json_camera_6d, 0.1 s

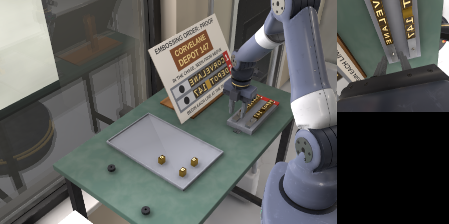R 254 1 1373, 2 80 60, 79 36 -50, 35. Base. Camera 874, -2 -80 -60
{"arm": {"position": [0.254, 0.001, 1.373], "rotation": [0.616, -0.480, 0.624, 0.788, 0.360, -0.500], "gripper": 0.035}, "base": [0.000, 0.000, 0.000]}

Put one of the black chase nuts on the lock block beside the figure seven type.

{"arm": {"position": [0.214, 0.003, 1.348], "rotation": [0.576, -0.497, 0.649, 0.817, 0.336, -0.468], "gripper": 0.040}, "base": [0.000, 0.000, 0.000]}
